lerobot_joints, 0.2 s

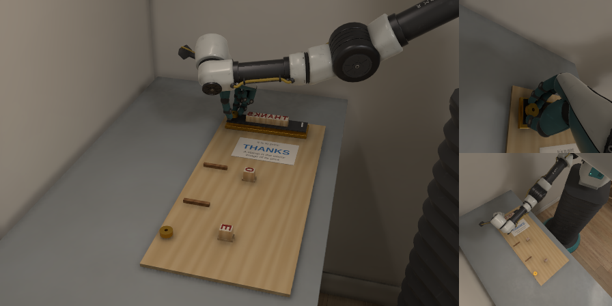R joints 46 22 35 -15 -104 123, 447 -533 45, 0 0 -100, -80 -60 0, 18, tips 14 30 124, 24 63 125, 6 62 124, -10 43 56, -22 42 51. Torso joints 398. Base. Camera 774 592 654, -23 -81 -53, -96 26 1
{"j1.pos": 46.1, "j2.pos": 21.9, "j3.pos": 35.2, "j4.pos": -15.3, "j5.pos": -104.3, "j6.pos": 123.4, "grip.pos": 19, "thumb_x.pos": 13.7, "thumb_y.pos": 29.6, "thumb_z.pos": 124.0, "index_x.pos": 23.8, "index_y.pos": 62.6, "index_z.pos": 125.1, "middle_x.pos": 5.7, "middle_y.pos": 62.2, "middle_z.pos": 124.4, "ring_x.pos": -9.7, "ring_y.pos": 43.5, "ring_z.pos": 55.5, "little_x.pos": -22.1, "little_y.pos": 42.1, "little_z.pos": 50.7, "t1.pos": 398.4, "forward.pos": 0.0, "left.pos": 0.0, "turn_left.pos": 0.0}

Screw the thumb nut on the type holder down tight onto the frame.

{"j1.pos": 43.1, "j2.pos": 22.0, "j3.pos": 40.2, "j4.pos": -15.9, "j5.pos": -104.1, "j6.pos": 119.0, "grip.pos": 4, "thumb_x.pos": 14.7, "thumb_y.pos": 31.6, "thumb_z.pos": 124.0, "index_x.pos": 23.8, "index_y.pos": 61.6, "index_z.pos": 125.1, "middle_x.pos": 5.7, "middle_y.pos": 61.3, "middle_z.pos": 124.4, "ring_x.pos": -9.8, "ring_y.pos": 43.7, "ring_z.pos": 55.4, "little_x.pos": -21.8, "little_y.pos": 42.2, "little_z.pos": 50.6, "t1.pos": 398.4, "forward.pos": 0.1, "left.pos": -0.2, "turn_left.pos": 0.0}
